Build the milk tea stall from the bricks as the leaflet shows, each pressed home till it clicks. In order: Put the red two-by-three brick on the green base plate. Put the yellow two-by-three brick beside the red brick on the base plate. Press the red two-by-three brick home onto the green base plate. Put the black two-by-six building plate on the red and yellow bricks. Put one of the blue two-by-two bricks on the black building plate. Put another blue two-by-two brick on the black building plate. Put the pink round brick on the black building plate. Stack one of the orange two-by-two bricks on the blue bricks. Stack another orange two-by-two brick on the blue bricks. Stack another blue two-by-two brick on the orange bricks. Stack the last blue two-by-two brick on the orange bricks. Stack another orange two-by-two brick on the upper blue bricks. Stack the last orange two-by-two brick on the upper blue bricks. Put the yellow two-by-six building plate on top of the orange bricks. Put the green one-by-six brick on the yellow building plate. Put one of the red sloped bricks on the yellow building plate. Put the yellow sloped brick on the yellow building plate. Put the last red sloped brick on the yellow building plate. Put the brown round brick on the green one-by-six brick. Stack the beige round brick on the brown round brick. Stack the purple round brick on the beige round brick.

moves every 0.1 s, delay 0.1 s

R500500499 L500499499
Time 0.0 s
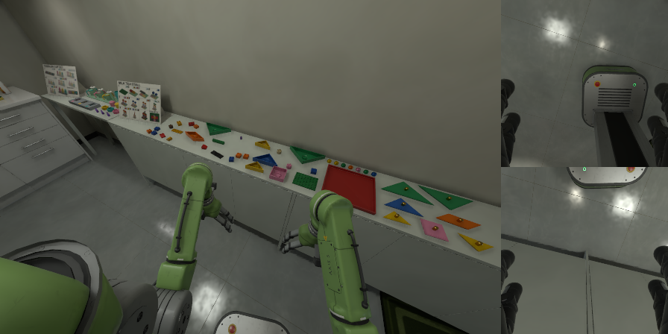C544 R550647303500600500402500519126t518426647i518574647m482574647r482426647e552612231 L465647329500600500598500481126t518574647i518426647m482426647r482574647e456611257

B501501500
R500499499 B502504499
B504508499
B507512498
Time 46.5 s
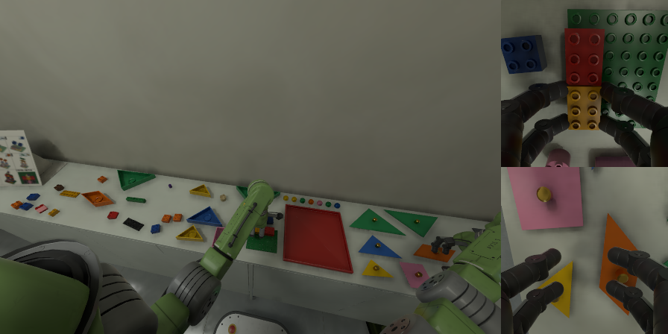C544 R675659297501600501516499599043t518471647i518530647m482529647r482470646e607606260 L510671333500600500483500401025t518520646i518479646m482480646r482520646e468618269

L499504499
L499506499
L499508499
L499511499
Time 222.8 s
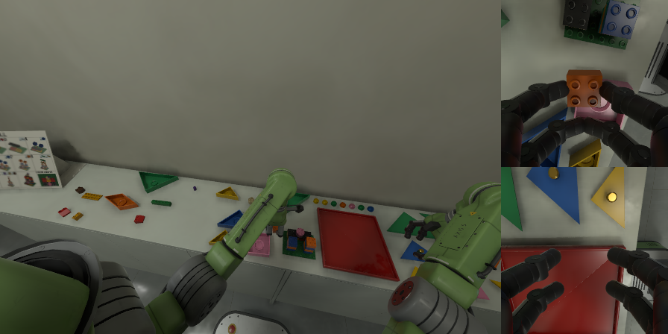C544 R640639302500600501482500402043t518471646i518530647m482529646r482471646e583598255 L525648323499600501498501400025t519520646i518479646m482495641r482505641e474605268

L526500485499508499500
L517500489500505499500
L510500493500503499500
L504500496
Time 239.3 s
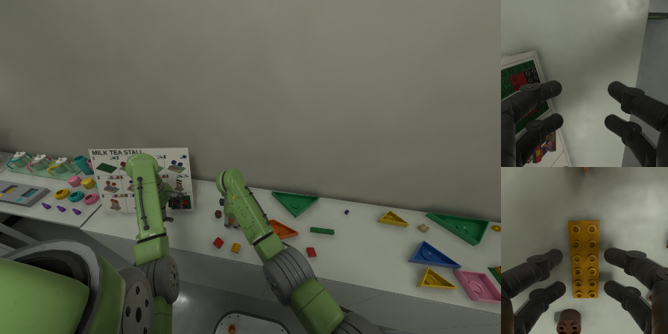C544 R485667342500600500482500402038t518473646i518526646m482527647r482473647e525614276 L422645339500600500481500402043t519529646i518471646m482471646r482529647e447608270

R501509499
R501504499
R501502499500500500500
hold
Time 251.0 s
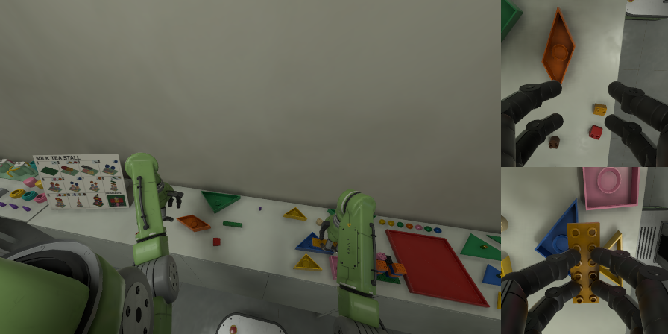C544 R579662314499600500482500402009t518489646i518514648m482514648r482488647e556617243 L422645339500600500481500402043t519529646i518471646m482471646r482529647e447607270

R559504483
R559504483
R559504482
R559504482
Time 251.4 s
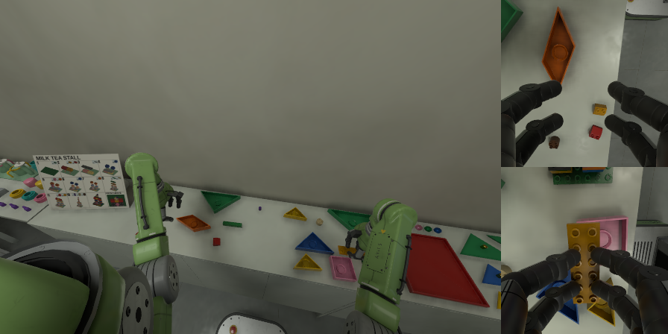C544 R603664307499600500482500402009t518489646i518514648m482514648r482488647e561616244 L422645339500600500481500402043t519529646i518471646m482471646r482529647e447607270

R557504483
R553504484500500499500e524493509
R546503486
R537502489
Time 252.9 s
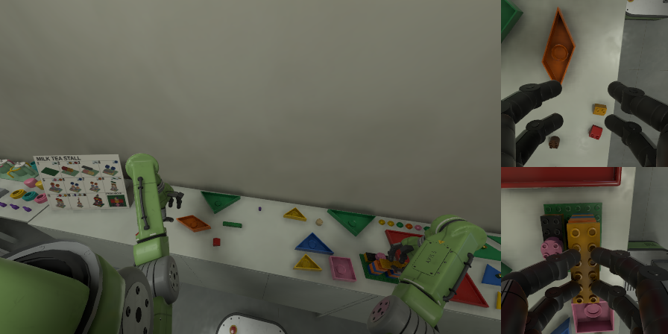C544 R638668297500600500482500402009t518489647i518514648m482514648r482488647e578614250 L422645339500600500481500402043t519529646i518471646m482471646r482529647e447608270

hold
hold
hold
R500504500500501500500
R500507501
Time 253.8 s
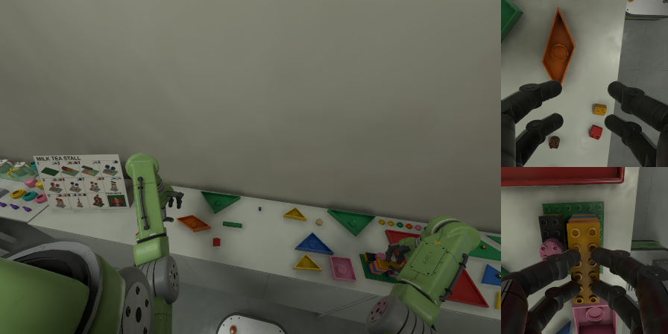C544 R637671298500600500482500402009t518489647i518514648m482514648r482488647e578615250 L422645339500600500481500402043t519529646i518471646m482471646r482529647e447608270

R500501500
hold
R498501500
R497501499t500521489i500468482m500466481r500532482
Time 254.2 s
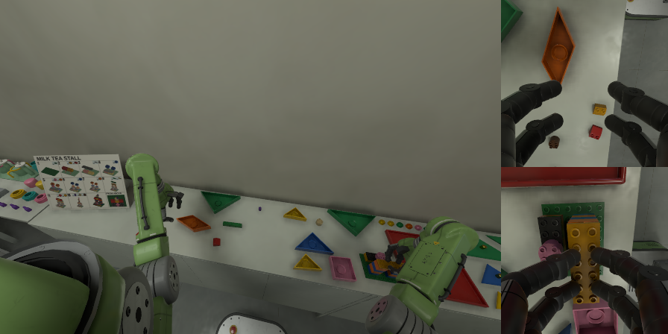C544 R638672298500600500481500402009t518489647i518514648m482514648r482488647e578616250 L422645339500600500481500402043t519529646i518471646m482471646r482529647e447608270

R498501497t500524486i500464478m500463477r500535478
R500501496t501526485i500461475m500460474r500538475
R502501497t501527483i500460473m500458472r500540473
R502501499
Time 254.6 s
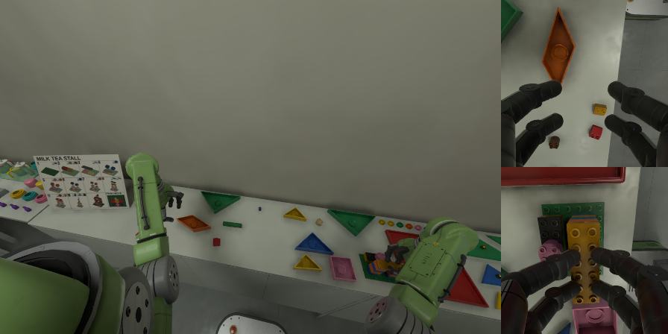C544 R637672298500600500481500402009t518489647i518514648m482514648r482488647e577616250 L422645339500600500481500402043t519529646i518471646m482471646r482529647e447608270

R501502500
R499503500
R499505499
R499507499
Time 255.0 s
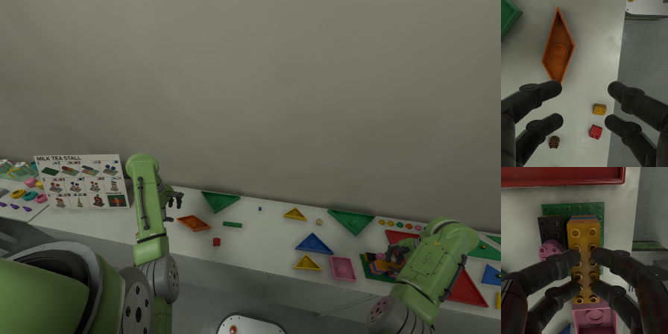C544 R638672298500600500481500402009t518489646i518514648m482514648r482488647e578616250 L422645339500600500481501402043t519529646i518471646m482471646r482529647e447608270

R499510499
R499512499
R499514499
R499516499
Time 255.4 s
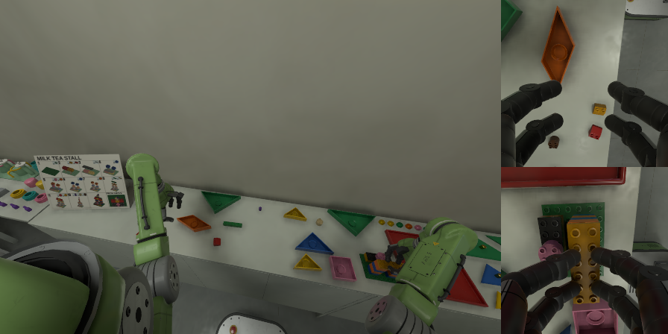C544 R639672299501600500481501402009t518490646i518514648m482514648r482488647e579616251 L423645339500600500481501402043t519529646i518471646m482471646r482529647e448608271

R499518499
R499519499
R499519499500500505500
R499519499500500506500
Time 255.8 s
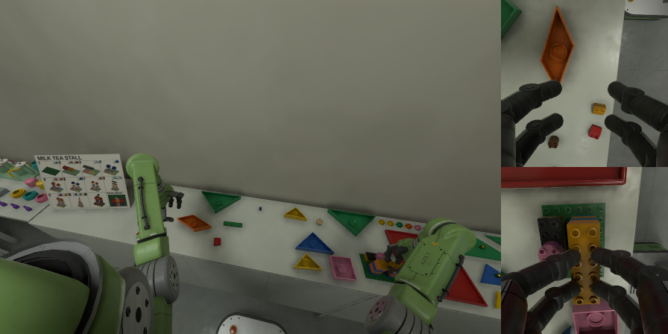C544 R639673299501600501481501402009t518489646i518514647m482514648r482488647e580617252 L423646339501600501481501402043t519529646i518471646m482471646r482529647e448608271

R498519499499500500500
R497518499498500494500
R498518499499500498500
R499518499500500504500t501527484i500460475m500460474r500539474
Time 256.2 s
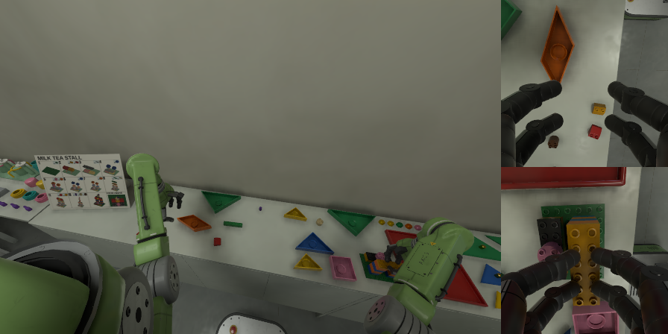C544 R639673299504600500481500402009t518489646i518514647m482513647r482488647e578617251 L423645339500600501481501402043t519529646i518471646m482471646r482529647e448608271

R499517499500500505500
R499517499500499503500
hold
hold
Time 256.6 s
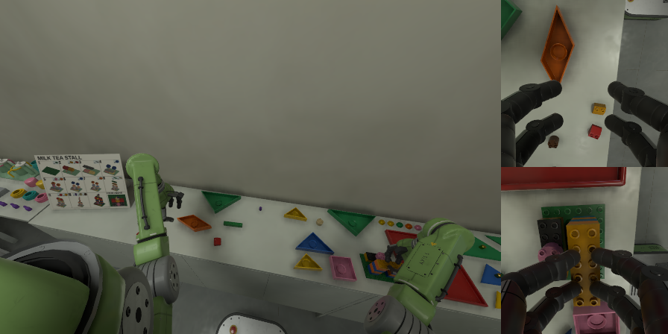C544 R639673299502600500481501402009t518489646i518514646m482513647r482488647e579617251 L423645339500600501481501402043t519529646i518471646m482471646r482529647e449608271

R499508499t501524487i500464479m500464478r500535478
R499501499t501510494i500480490m500481490r500518490
R499499500t501494499i500502498m500503498r500496498
Rt501487501i500510500m500512500r500488500
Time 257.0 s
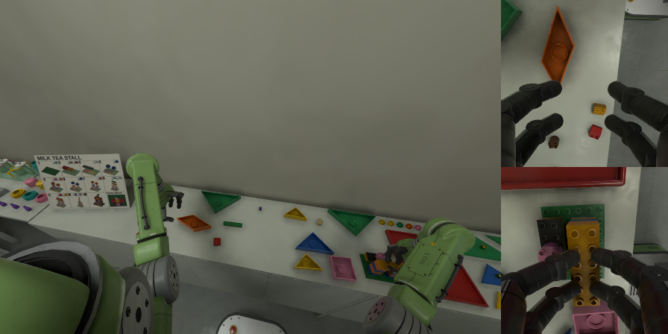C544 R638673298502600500481500402009t518489646i518514646m482512647r482488647e578617250 L423645339500600500481500402043t519529646i518471646m482471646r482529647e447608271

R498496498t501486501i500512501m500514500r500487500
R498491497t500488502
R499486498t500497501i500504501m500505501r500495501
R497484500t500501500m500501500r500499500
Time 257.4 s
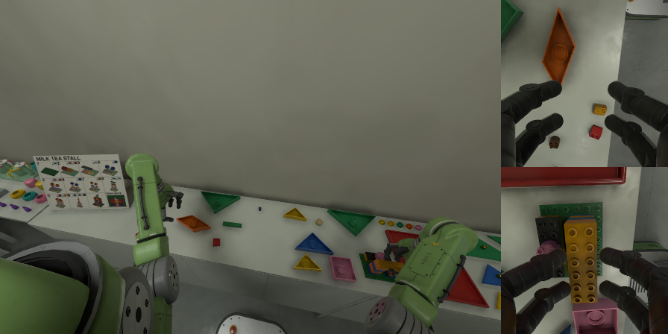C544 R637671298500600500481500402033t519475646i518524646m482524646r482476646e577616250 L422645339500600500481500402043t519529646i518471646m482471646r482529647e447608270

R482489507m500499500
R465495513r500501500
R453500517
R447503519
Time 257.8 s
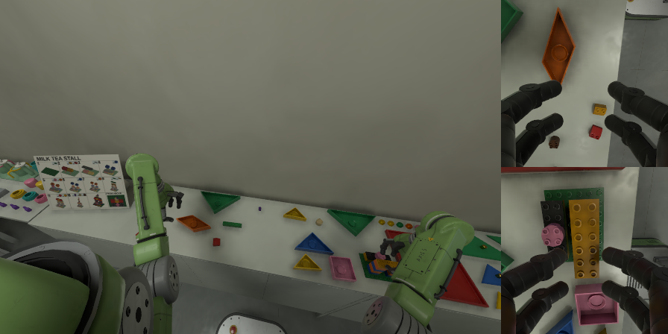C544 R630667301500600500481500402033t519476646i518524647m482525646r482475647e573615249 L422645339500600500481500402043t519529646i518471646m482471646r482529647e447608270

R445508519
R447512519
R448516519
R448517519
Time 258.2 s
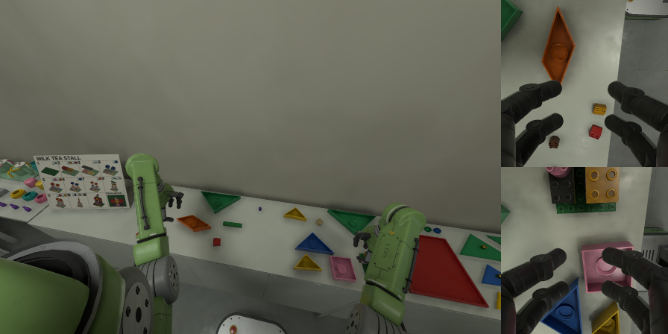C544 R608670309501600500482500402033t519476646i518524647m482524646r482476647e564619247 L422645339500600500481500402043t519529646i518471646m482471646r482529647e447608270

R448515519
R448511519
R451507518
R456505515
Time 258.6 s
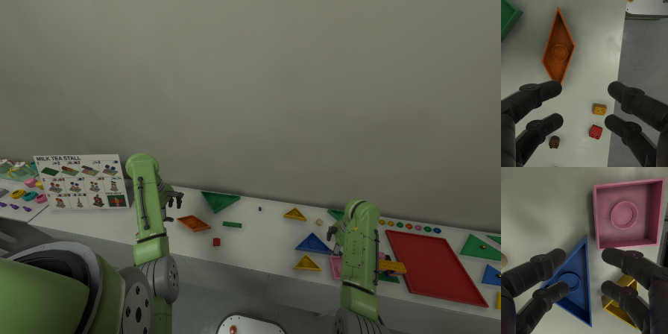C544 R586676318501600500481500402033t519476646i518524647m482524646r482476647e558623246 L422645339500600500481500402043t519529646i518471646m482471646r482529647e447608270

R466503512
R476501509
R487500504
hold
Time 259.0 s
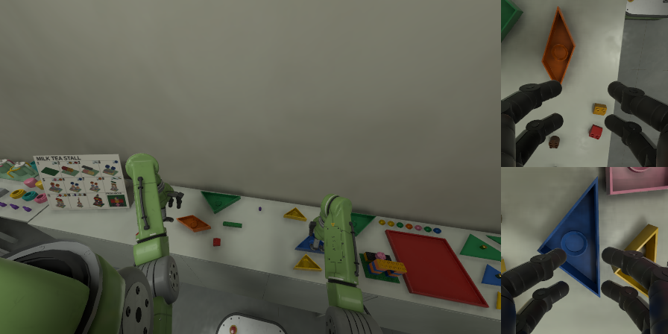C544 R571678324501600500481500402033t519476646i518524647m482524646r482476647e556624249 L422645339500600500481500402043t519529646i518471646m482471646r482529647e447608270

hold
hold
R501500499
hold
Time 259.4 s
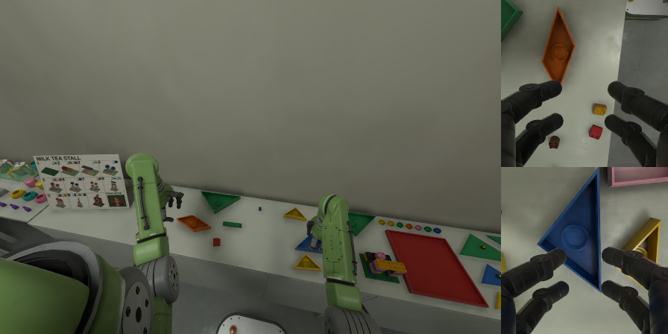C544 R570678324500600500481500402033t519476646i518524647m482524646r482476647e556624249 L422645339500600500481500402043t519529646i518471646m482471646r482529647e447608270

R501500499
R501500499
R501500499
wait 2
B500501500
B500508500
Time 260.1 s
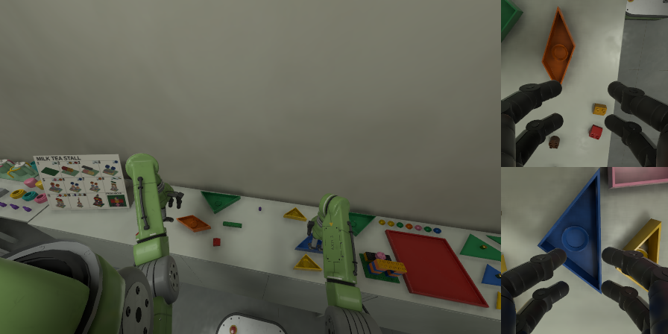C544 R570678324500600500481500402033t519476646i518524647m482524646r482476647e556624249 L422645339500600500481500402043t519529646i518471646m482471646r482529647e447608270

B501521500
B501534500
B502544500
B502548501
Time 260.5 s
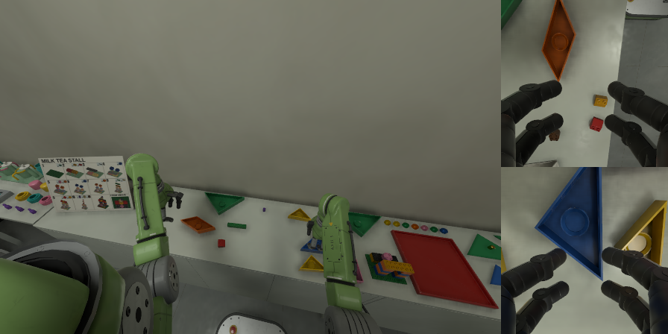C544 R568678325499600500482500402033t519476646i518524647m482524646r482476647e555624249 L421645339499600501481500402043t519529646i518471646m482471646r482529647e446608270

B502546501
B501538501
R506501498500500501500 B501526500
R508501497 B500511500
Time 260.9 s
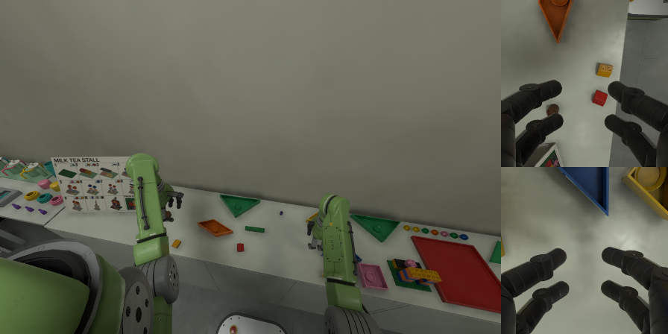C544 R572678324501600500481500402033t519476646i518524647m482524646r482476647e561624247 L424646338501600500482500402043t519529646i518471646m482471646r482529647e452608269

hold
hold
hold
hold
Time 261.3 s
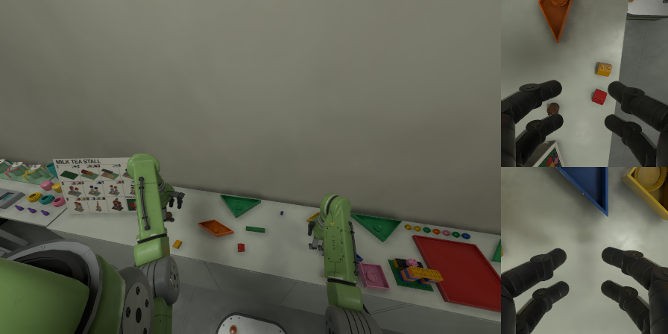C544 R570678324499600500481500402033t519476646i518524647m482524646r482476647e554624249 L422645339500600501481500402043t519529646i518471646m482471646r482529647e446608270

hold
hold
hold
hold
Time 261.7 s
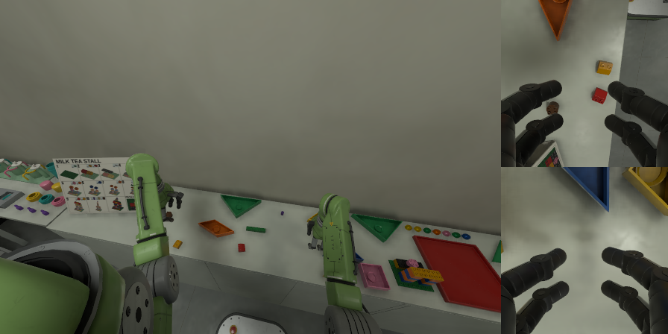C544 R571678324500600500482500402033t519476646i518524647m482524646r482476647e557624249 L423646339500600500481500402043t519529646i518471646m482471646r482529647e448608270

hold
hold
R491500502i500499500r500501500
R480501506t500506499i500491498m500491498r500509498
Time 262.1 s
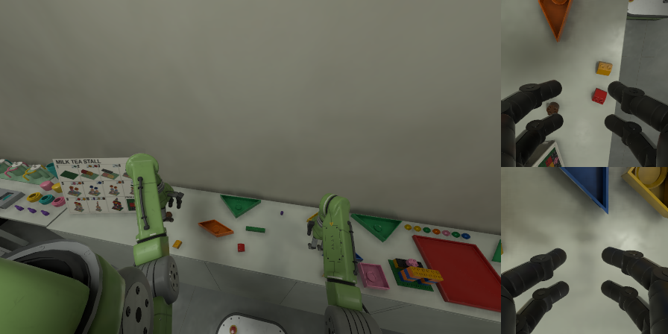C544 R570678324500600500482500402033t519476646i518524647m482524646r482476647e555624249 L422645339500600500481500402043t519529646i518471646m482471646r482529647e447608270

R470503510t500502500i500497500m500498500r500503500
R462504512500499500500t500504499i500493498m500494499r500507498
R454504514t500510497i500485495m500486496r500515495
R450505516t500500501i500502501m500501501r500498501
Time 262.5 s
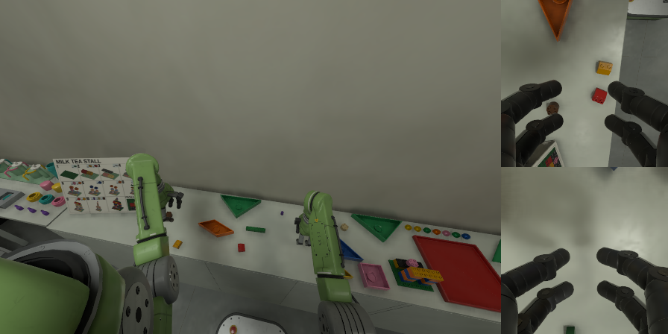C544 R556680329500600500482500402023t519480646i518518646m482519646r482482646e554625252 L422645339500600500481500402043t519529646i518471646m482471646r482529647e447608270

R449505517501499501500i500505502
R448505517t500494502
R448505517501499501500
R449505516500499501500
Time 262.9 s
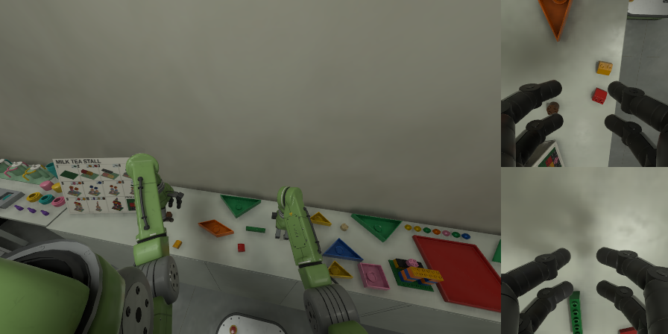C544 R534682337500600500484500401024t519479647i518520647m482520647r482480647e548625260 L422645339500600500481500402043t519529646i518471646m482471646r482529647e447608270

R453504515
R460503513501499501500
R468502510
R477502507
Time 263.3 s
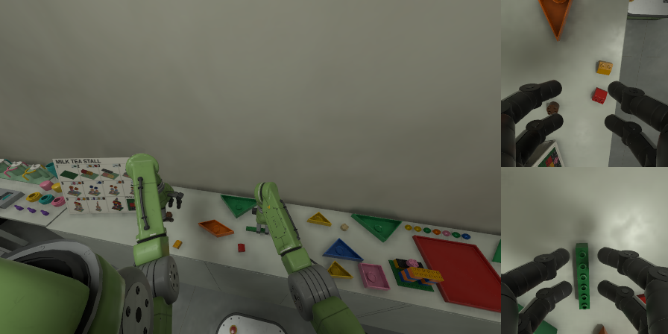C544 R515684343500600499485499401025t519479647i518520647m482521647r482479647e540623269 L422645339500600500481500402043t519529646i518471646m482471646r482529647e448608270

R485501504
R491500502
R496499501
hold
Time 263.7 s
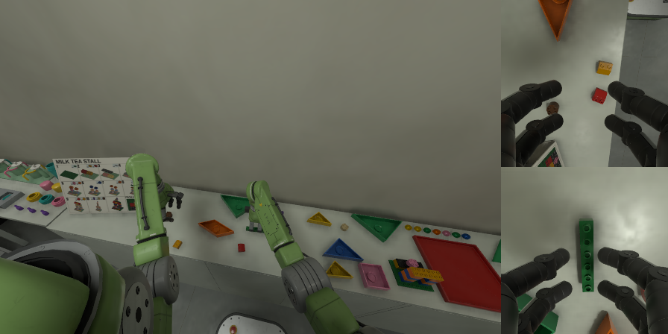C544 R509685346500600500485500401025t519479647i518520647m482521647r482479647e536622273 L422645339500600500481500402043t519529646i518471646m482471646r482529647e448608270

hold
hold
R501506497500499500500
R500513495
R500515496
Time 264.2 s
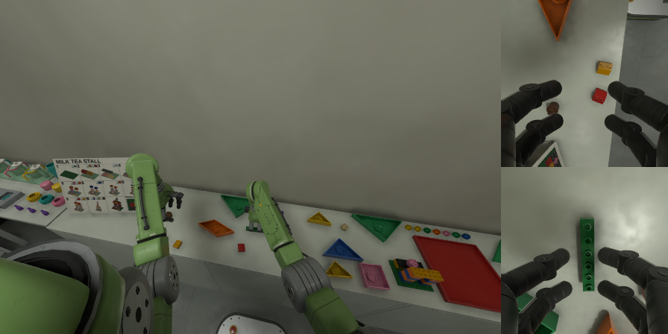C544 R509686345500600500486500401025t519479647i518520647m482521647r482479647e536622273 L422645339500600500481500402043t519529646i518471646m482471646r482529647e447608270

R501514498
R501511499
R501508499
R501505499
